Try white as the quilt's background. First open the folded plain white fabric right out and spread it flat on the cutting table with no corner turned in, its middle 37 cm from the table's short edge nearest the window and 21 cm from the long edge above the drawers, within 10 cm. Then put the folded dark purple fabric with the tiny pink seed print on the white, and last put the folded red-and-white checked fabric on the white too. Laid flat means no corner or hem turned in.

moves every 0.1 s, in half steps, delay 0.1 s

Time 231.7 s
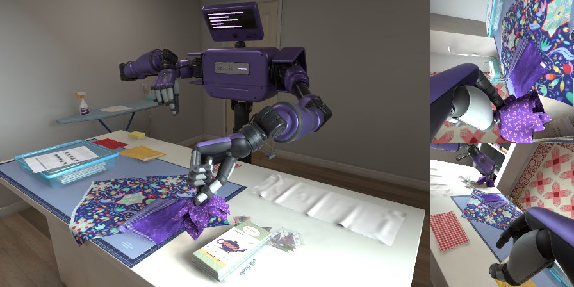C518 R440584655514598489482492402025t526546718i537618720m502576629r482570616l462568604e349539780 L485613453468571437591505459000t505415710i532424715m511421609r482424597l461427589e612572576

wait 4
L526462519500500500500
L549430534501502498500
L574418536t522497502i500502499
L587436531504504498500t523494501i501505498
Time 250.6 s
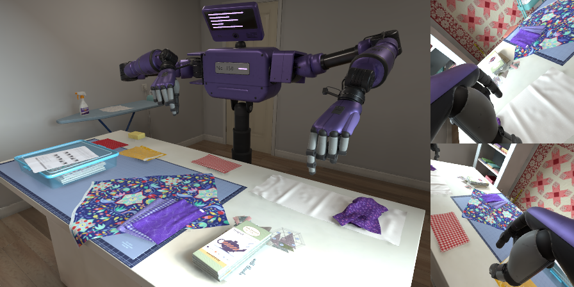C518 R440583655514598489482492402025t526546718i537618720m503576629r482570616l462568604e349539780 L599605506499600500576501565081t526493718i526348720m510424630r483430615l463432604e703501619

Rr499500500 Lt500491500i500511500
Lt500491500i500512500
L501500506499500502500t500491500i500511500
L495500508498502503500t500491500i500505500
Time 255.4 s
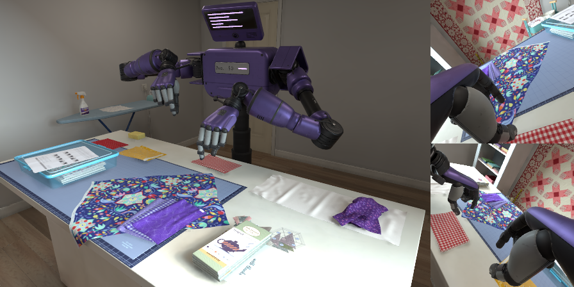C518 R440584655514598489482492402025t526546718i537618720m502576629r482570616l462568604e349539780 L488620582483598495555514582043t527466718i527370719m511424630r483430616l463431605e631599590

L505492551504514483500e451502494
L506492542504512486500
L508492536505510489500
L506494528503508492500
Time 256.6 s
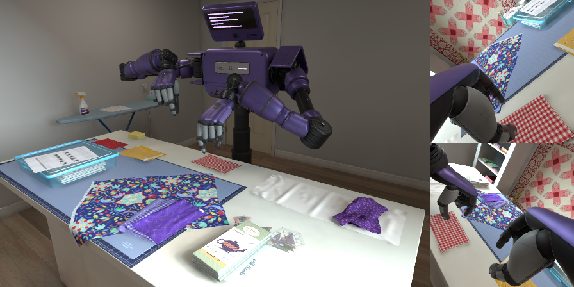C518 R439584655514598489482492402025t526546718i537618720m503576629r483570616l463568604e349539780 L491618599499600499567501574043t527466718i527370719m511424630r483430616l463431605e618597587

hold
L502500501
hold
L503500502
hold
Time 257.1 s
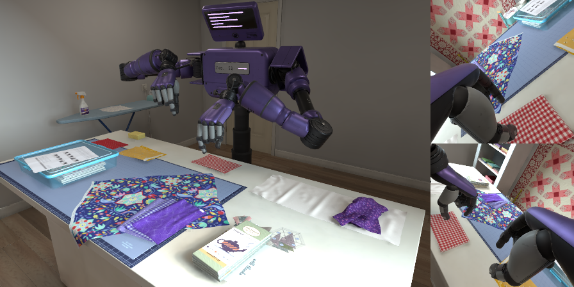C518 R440584655514598489482492402025t526546718i537618720m502576629r482570616l462568604e349539780 L492618599499600499567501574043t527466718i527370719m511424630r483430616l463431605e619597587

hold
L502540501
L502578501
L502588504
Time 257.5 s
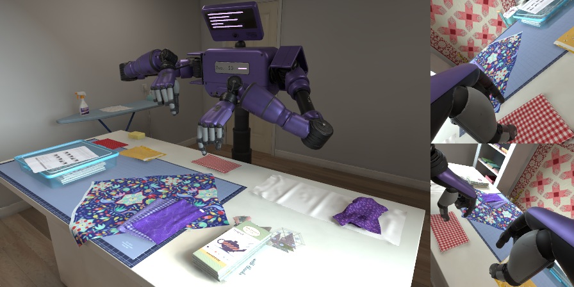C518 R439584655514598489482492402025t526546718i537618720m502576629r482570616l462568604e349538780 L492624599500600499567500574043t527466718i527370719m511424630r483430616l463431605e620598588

L501562503
L502530504498500503500
L502508504
hold
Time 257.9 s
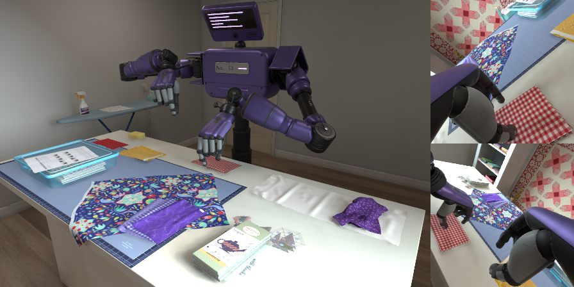C518 R439584655514598489482492402025t526546718i537618720m502576629r482570616l462568604e349539780 L492635599499600499567501574043t527466718i527370719m511424630r483430616l463431605e626604592

hold
L502500501
L502502501
L502504501
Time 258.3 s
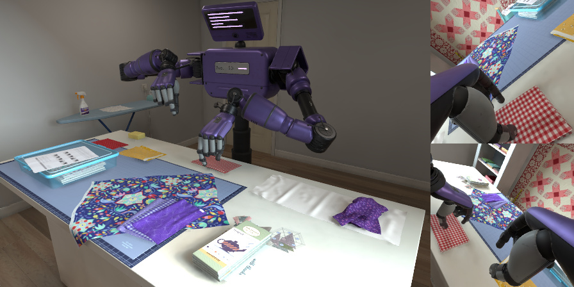C518 R440584655514598489482492402025t526546718i537618720m502576629r482570616l462568604e349539780 L492635599499600499567502574043t527466718i527370719m511424630r483430616l463431605e626605592

L501506503
L501506503
L501506503
L502506501
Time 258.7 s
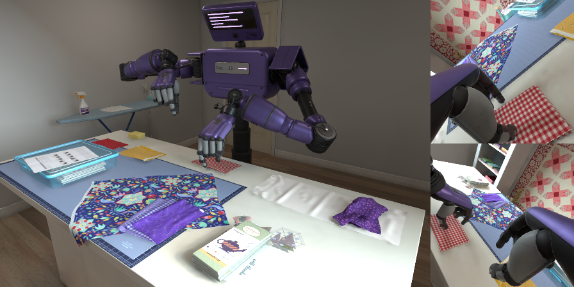C518 R440584655514598489482492402025t526546718i537618720m502576629r482570616l462568604e349539780 L492637599499600499567502574043t527466718i527370719m511424630r483430616l463431605e627605593

L502506501
Rr501500500 L501506503
L501510503
L502498501
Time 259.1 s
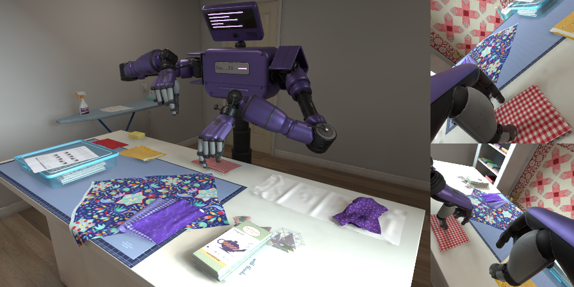C518 R440584655514598489482492402025t526546718i537618720m502576629r482570616l462568604e349539780 L492638599499600499567501574043t526466718i527370719m511424630r483430616l463431605e627606593

hold
Rr499500500
hold
R501498503
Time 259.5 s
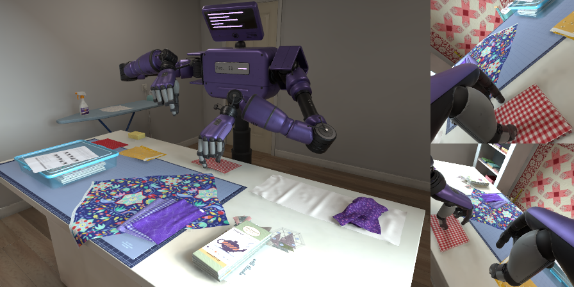C518 R440584655514598489482492402025t526546718i537618720m502576629r482570616l462568604e349539780 L492638599499600499567501574043t526466718i527370719m511424630r483430616l463431605e627606593

hold
Lt500494500i500502500
R503498502 L502500504t500491500i500504500
L506500506500502500500
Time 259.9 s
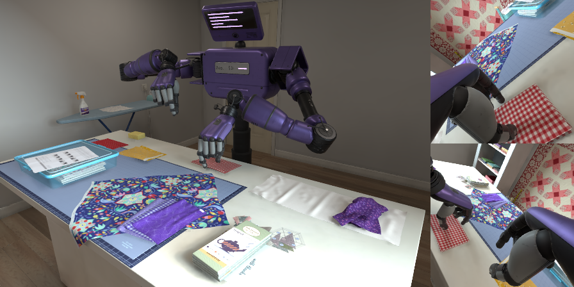C518 R439584655514598489482492402025t526546718i537618720m502576629r482570616l462568604e349539781 L492638599499600499567501574040t527463718i527370719m511424630r483430616l463431605e627606593

L506500509t500493500i499504500
L505500508500500500500t499494500i499504500
L506500506t499494500i499504500
L506502506t500494500i500505500
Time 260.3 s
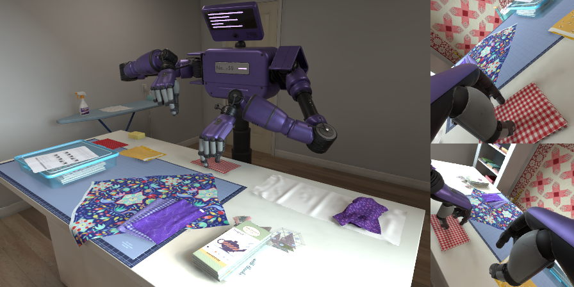C518 R439584655514598489482492402025t526546718i537618720m502576629r482570616l462568604e349539780 L493638600499600499568501574029t526455718i526374719m511424629r483430616l463431605e628606593

L507502507t500495500i500505500
L506502509t500496500i500505500
L505502508t500496500i500505500
L505504508t500497500i499505500
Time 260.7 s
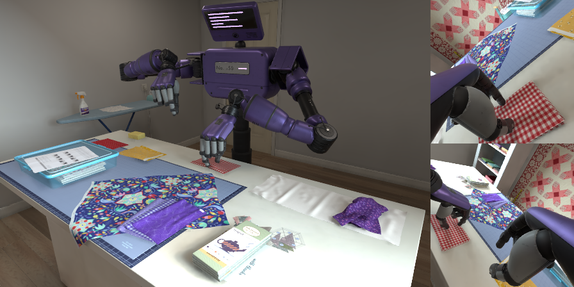C518 R439584655514598489482492402025t526546718i537618720m502576629r482570616l462568604e349539780 L494638601499600499568501574021t526448718i527379720m511424629r483430616l463431605e628606593

L507504507t500497500i499506500
L507504507t501497500i500506500
L506504509t500498500i500507499
L506502509t500498500i500507499
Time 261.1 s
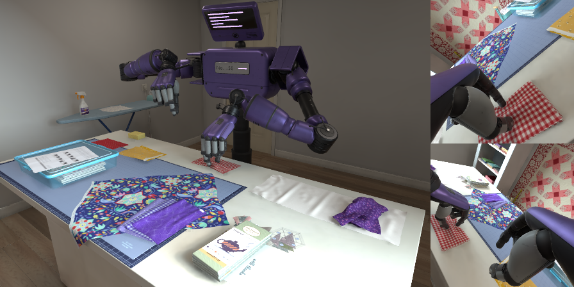C518 R439584655514598489482492402025t526546718i537618720m502576629r482570616l462568604e349539780 L495638602499600499568501574013t526444717i527384720m511424629r483430616l463431605e629606594

L506504509t500498501i500506500
L507504507
L509502508t500499501i500505500
L508504510t500497500i500507499
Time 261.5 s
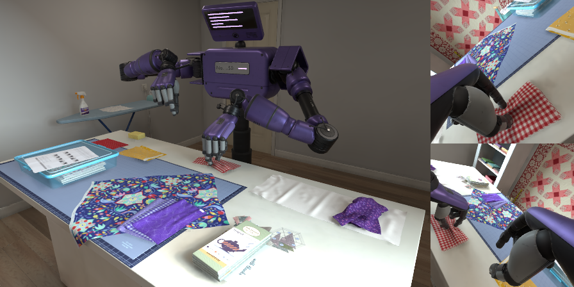C518 R439584655514598489482492402025t526546718i537618720m502576629r482570616l462568604e349539780 L496638603499600499568501574006t526439717i527390720m511424629r483430616l463431605e630606594

Rr501500500 L506502509t500497500
L506502509t500497501i500506500
L507504507t500497500i500505500
L507504507t501497500i501506500
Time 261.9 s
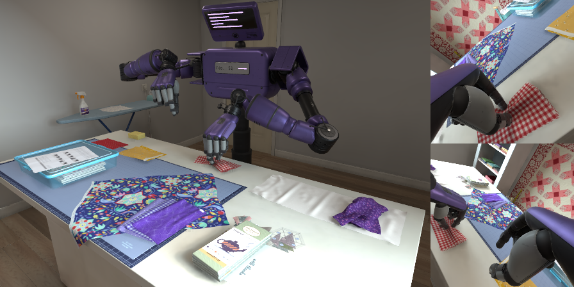C518 R439584655514598489482492402025t526546718i537618720m503576629r482570616l462568604e349539780 L497638604499600499568501574000t526434718i527396720m511424630r483430616l463431605e630606594

Rr499500500 L507504507t500496500i501507499
L506504509i501507500
Lt500497501i501506500
L504504505t500496500i500502499
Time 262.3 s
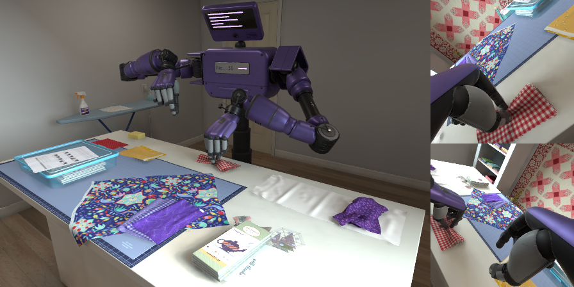C518 R439584655514598489482492402025t526546718i537618720m502576629r482570616l462568604e349539780 L498638605499600499568502574000t526431718i528401721m511424630r483430616l463431605e631607595

Lt500495500
L503504502t501496499i501509498r500500499l500500499
L503502502t502486495i504521495m500500496r500500496l500500497
Lt503475490i506531489m500501494r500500495l501500495
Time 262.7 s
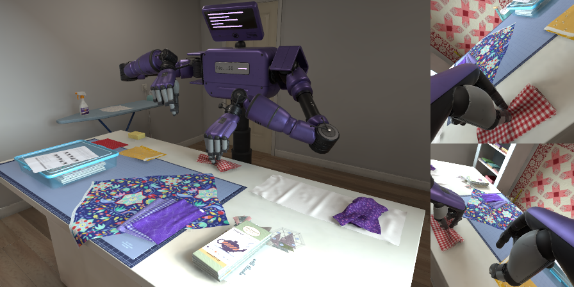C518 R439584655514598489482492402025t526546718i537618720m502576629r482570616l462568604e349539780 L498638605499600499568501574000t526429719i528400721m511424630r483430616l463431604e631607595

Lt503467487i506536486m500501494r500500495l501499495
Lt503467487m501500494r500500495l501499496
Lm501500494r500499495l501499496
Lm500500495r500499495l501499496
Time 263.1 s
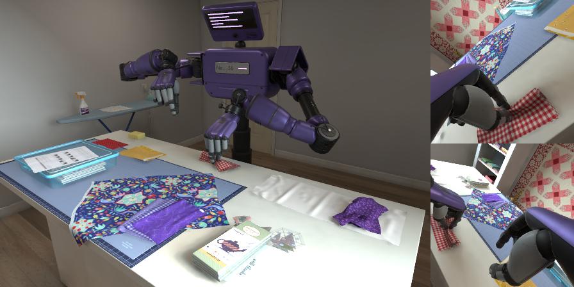C518 R439584655514598489482492402025t526546718i537618720m502576629r482570616l462568604e349539780 L498638605499600499568501574000t528430718i535404721m511424621r483430609l463430598e631606594

L501492503m500500495r500499495l501499496
L501476503m500500495r499499495l500499496
L501462503m500500495r499499495l500499496
L501458503m500499496l500499496
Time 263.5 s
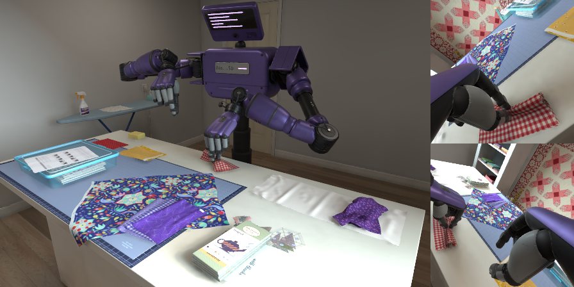C518 R439584655514598489482492402025t526546718i537618720m502576629r482570616l462568604e349539780 L498635605499600499568501574000t526429718i535404721m511424614r483429602l463429593e630606594

L501460503m500498497r500498497l500499497
L501462503m500498498r500498498l500499498
L499470502m500498498r499497498
L501486503r499497499
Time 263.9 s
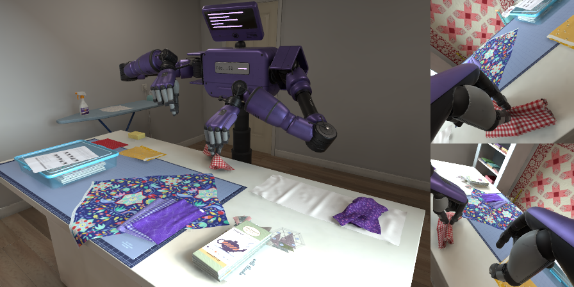C518 R439584655514598489482492402025t526546718i537618720m502576629r482570616l462568604e349539780 L498626605499600499568502574000t524428717i535404721m511422610r483427599l462427589e627603592

Rr501501500
hold
hold
hold
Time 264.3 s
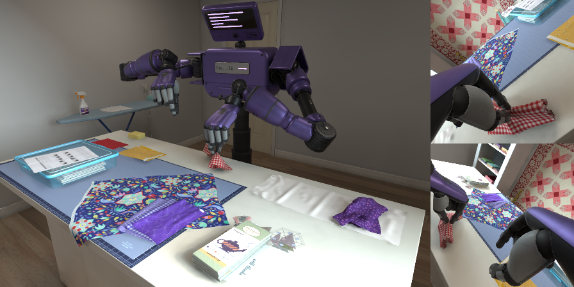C518 R439584655514598489482492402025t526546718i537618720m503576629r483570616l463568604e349539780 L498626606499600499568501574000t524428717i535404721m511421609r482425598l461427589e625603591

Rr499500500
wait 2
L504492501
L517458489
L531422475
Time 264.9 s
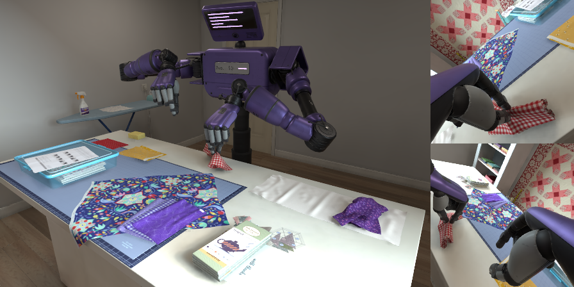C518 R439584655514598489482492402025t526546718i537618720m502576629r482570616l462568604e349539780 L498625605499600499568501574000t524428717i535404721m511421609r482425598l461427589e625603591

L543408464e524440470
L553420456e555414464
L564446442e585420479
L575470432501498498500e603444500
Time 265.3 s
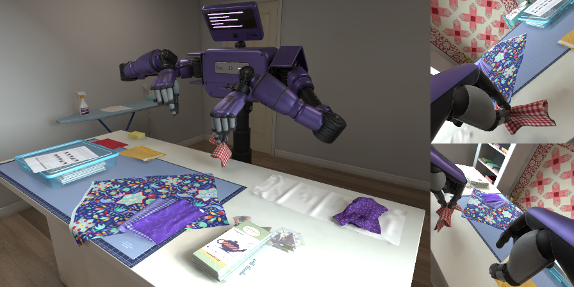C518 R439584655514598489482492402025t526546718i537618720m502576629r482570616l462568604e349539781 L508608596499600498568502573000t524428717i535404721m511421609r482425598l461427589e633590585

L582486429502496501500e612460518
L583490428e614462527
L580490428e605458530
L580490428500496500500e595454531
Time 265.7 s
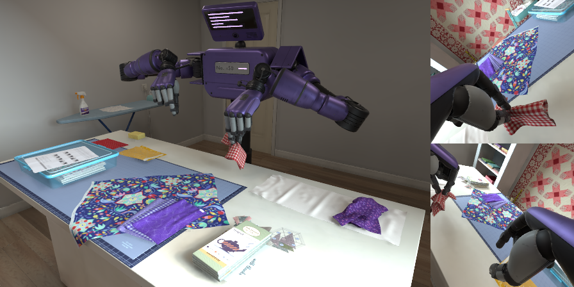C518 R439584655514598489482492402025t526546718i537618720m502576629r482570616l462568604e349539781 L525605581499600499567501574000t524428717i535404721m511421609r482425598l461427589e659578588

L580490428
L580490428497496501500
L582490429
L582492429497496501500
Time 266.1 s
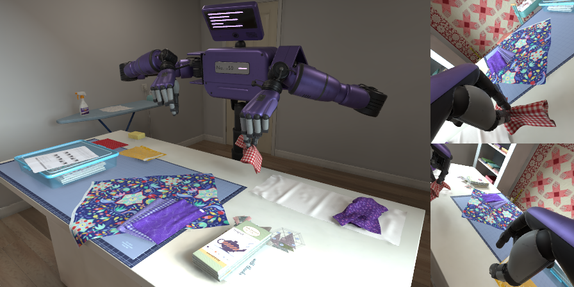C518 R439584655514598489482492402025t526546718i537618720m502576629r482570616l462568604e349539781 L541603565499600500566501575000t524428717i535404721m511421609r482425598l461427589e682563597

L582494429
L582496429
L582502429497496501500
L585508429
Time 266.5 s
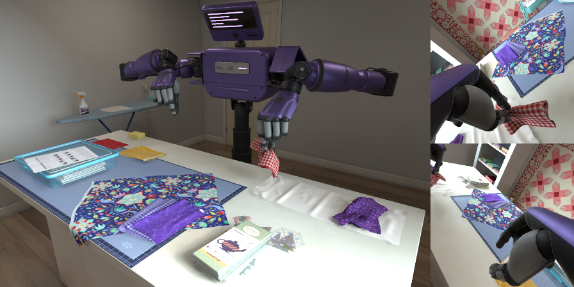C518 R439584655514598489482492402025t526546718i537618720m502576629r482570616l462568604e349539781 L558602550500600500566500575000t524428717i535404721m511421609r482425598l461427589e700543608

L584514430
L583518432
L580524433
L574532434
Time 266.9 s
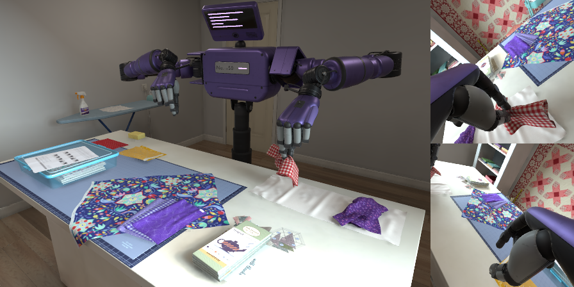C518 R439584655514598489482492402025t526546718i537618720m502576629r482570616l462569604e349539781 L575605534500600500565500576000t524428717i535404721m511421609r482425598l461427589e708523618

L554544447
L529556459
L506564473
L492566483
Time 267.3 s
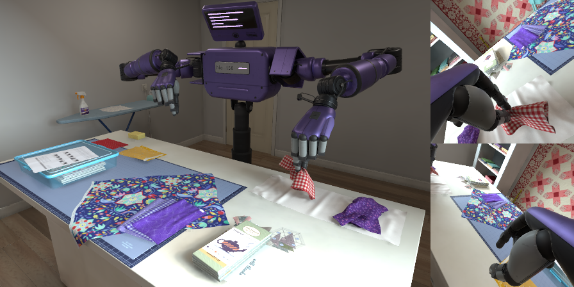C518 R439584655514598489482492402025t526546718i537618720m502576629r482570616l462568604e349539781 L584615522499600500565501576000t524428717i535404721m511421609r482425598l461427589e709519620

L486568488
L488564490
L488552492
L491540496
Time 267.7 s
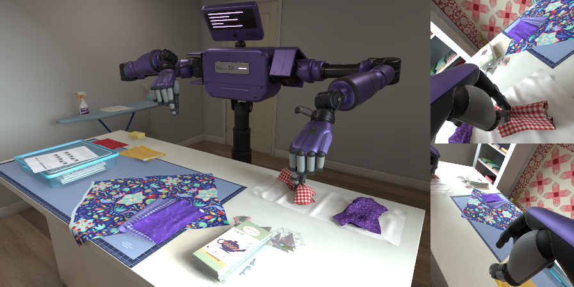C518 R439584655514598489482492402025t526546718i537618720m502576629r482570616l462568604e349539781 L582628518500600500565501576000t524428717i535404721m511421609r482425598l461427589e706530615

L492534497
L494532498
L497520501
hold
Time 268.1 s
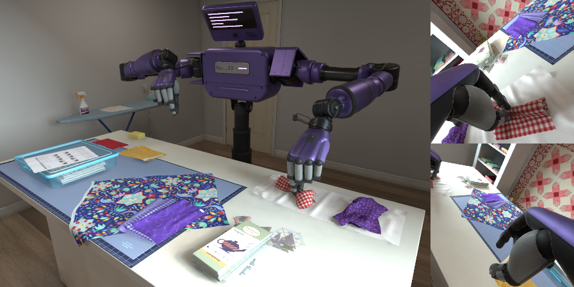C518 R439584655514598489482492402025t526546718i537618720m502576629r482570616l462568604e349539781 L580635517500600499565501576000t523428717i535404721m511421609r482425598l461427589e704537613

hold
hold
L502500501
hold
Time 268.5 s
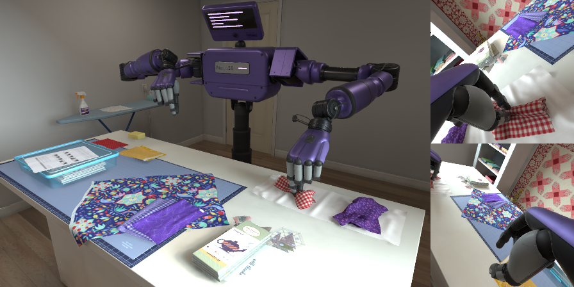C518 R439584655514598489482492402025t526546718i537618720m502576629r482570616l462568604e349539781 L580635517500600499565501576000t523428717i535404721m511421609r482425598l461427589e704537613

hold
hold
Lt506475490i499529487m500500502r500500501l501500501
Lt504499497i496507495m500502509r500503507l501501503
Lt503524500i493479499m500499513r500504514l501503508
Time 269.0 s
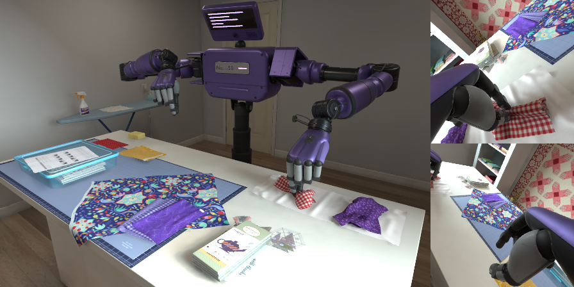C518 R439584655514598489482492402025t526546718i537618720m502576629r482570616l462568604e349539781 L580635517500600499565501576000t523428717i535404721m511421610r482425598l461427589e704537612

Lt503533501i494474500m500502516r500502509l502504513
Lt502536501i494468500m500501512r500501504l501503510
Lt501518500i497484499r500500504l501501507
Lt500505500i498494499r500502505
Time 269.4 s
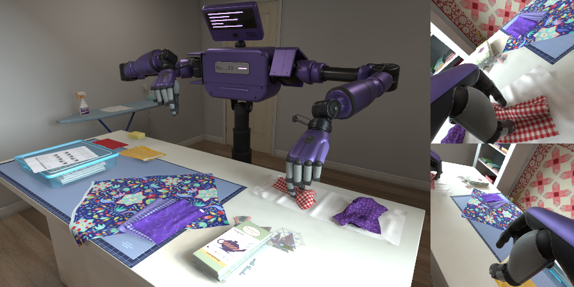C518 R439584655514598489482492402025t526546718i537618720m502576629r482570616l462568604e349539780 L580636517499600499565501576032t526460718i528378720m511424628r483429610l463431602e704537612

Lt500498500r500500504
Lr500500502
Lt500499500
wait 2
L503480502
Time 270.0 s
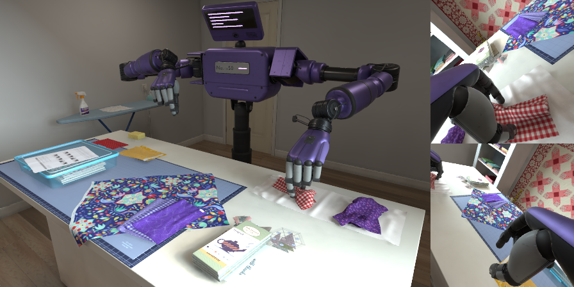C518 R439584655514598489482492402025t526546718i537618720m502576629r482570616l462568604e349539780 L580636517499600499565501576040t527464717i526372719m511423630r483430615l463432605e704537612

L503462502
L503450502
Rr501500500 L504448505
L505430508
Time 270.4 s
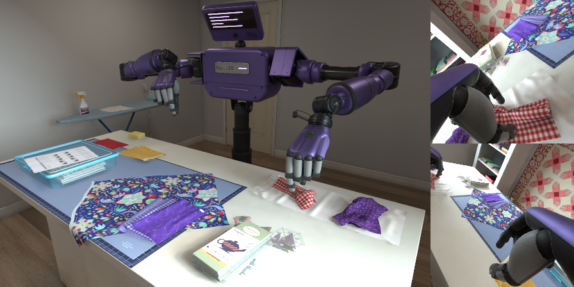C518 R439584655514598489482492402025t526546718i537618720m502576629r482570616l462568604e349539780 L580629517499600498565502576040t527464717i526372719m511423630r483430615l463432605e705535613

L502408511
L502394518
Rr499500499 L502400518
L505438510
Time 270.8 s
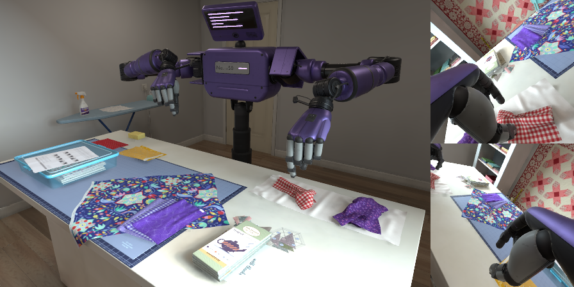C518 R439584655514598489482492402025t526546718i537618720m503576629r483570616l463569604e349539780 L579612519499600498564502576040t526464717i526372719m511423630r483430615l463432605e706528616

L505478503
hold
L504502501502500501500
hold
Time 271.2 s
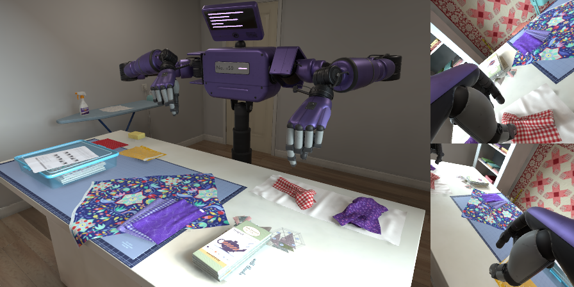C518 R439584655514598489482492402025t526546718i537618720m502576629r482570616l462568604e349539781 L579604520499600498564502576040t526464717i526372719m511423630r483430615l463432605e707527616

hold
hold
L503500502
hold
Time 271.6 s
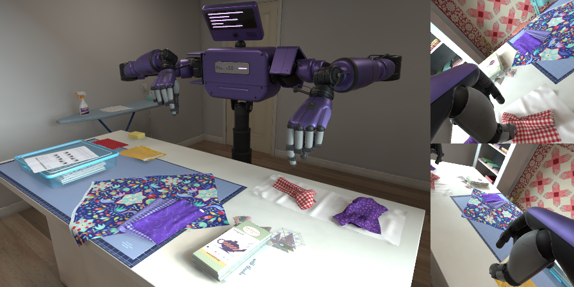C518 R439584655514598489482492402025t526546718i537618720m502576629r482570616l462568604e349539781 L579604520499600499564502577040t526464717i526372719m511423630r483430615l463432605e707527616

L505500503
hold
hold
hold
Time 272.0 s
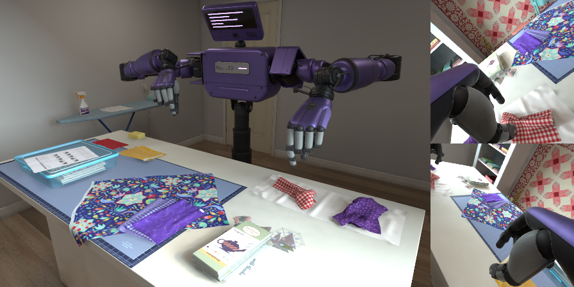C518 R439584655514598489482492402025t526546718i537618720m502576629r482570616l462568604e349539780 L579604520499600499564502577040t526464717i526372719m511423630r483430615l463432605e707527616

L494474534499500502500t500503500i500497500
L487448568496500502500t500512500i500489500
L484432583493500503500t500517500i500483500
L481434583i500487500
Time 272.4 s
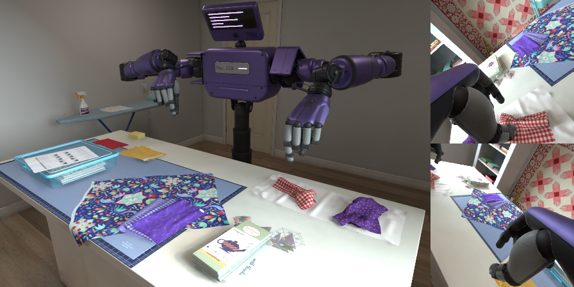C518 R440584654514598490482492402025t526546718i537618720m502576629r482570616l462568604e349539780 L578600526498600498564503577046t526468717i526368719m511423630r483429615l463432605e709521619

L483440577499502502500
L483442573499502502500
L483438577501502503500
L484440576501502503500
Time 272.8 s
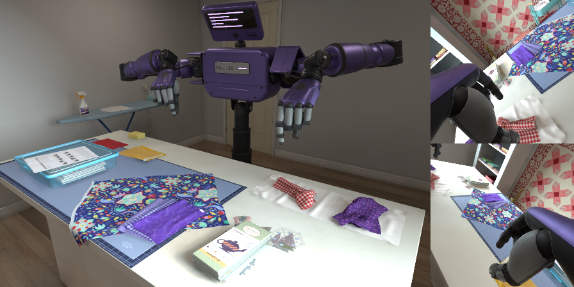C518 R439584654514598489482492402025t526546718i537618720m502576629r482570616l462568604e349539780 L573587543496600493564508577066t526481717i526355719m511423630r483429615l463432605e712510627

L491462547
hold
L501500498504502501500
L503500499
